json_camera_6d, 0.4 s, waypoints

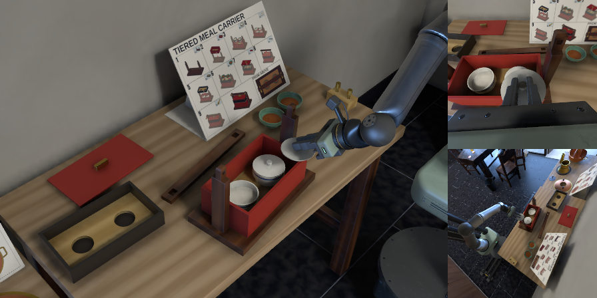R 192 -15 1335, -68 13 73, 56 -56 62, 14. Base. Camera 1849, 1 -74 -67
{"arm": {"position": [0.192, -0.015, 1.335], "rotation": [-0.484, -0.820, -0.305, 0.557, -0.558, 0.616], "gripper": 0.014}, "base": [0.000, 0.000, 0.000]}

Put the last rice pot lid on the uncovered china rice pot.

{"arm": {"position": [0.048, 0.056, 1.301], "rotation": [-0.531, -0.752, -0.391, 0.375, -0.622, 0.687], "gripper": 0.000}, "base": [0.000, 0.000, 0.000]}
